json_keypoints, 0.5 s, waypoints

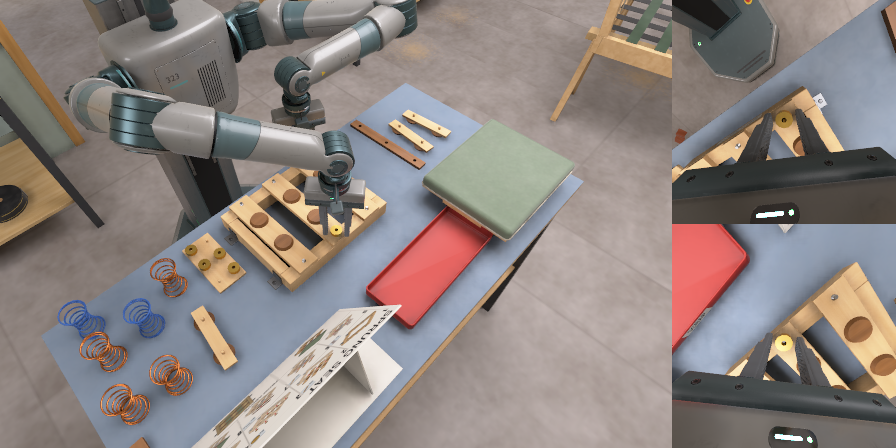R 666 -3 936, 0 0 -100, -77 -64 0, 41. L 423 108 934, 0 0 -100, 44 90 0, 41. Base. Camera 1087 -396 1771, -42 39 -82, 70 71 -2
{"right": {"points": [666.9, -2.2, 1055.6, 689.9, 16.9, 935.4, 643.0, -22.0, 935.7]}, "left": {"points": [423.0, 108.2, 1054.1, 436.1, 135.5, 934.0, 409.4, 80.7, 934.1]}, "base": [0.0, 0.0, 0.000]}

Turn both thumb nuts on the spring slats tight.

{"right": {"points": [666.9, -2.5, 1055.1, 654.2, 25.0, 935.0, 679.4, -30.5, 935.2]}, "left": {"points": [423.4, 108.4, 1054.2, 400.3, 128.0, 934.2, 446.2, 87.8, 934.3]}}
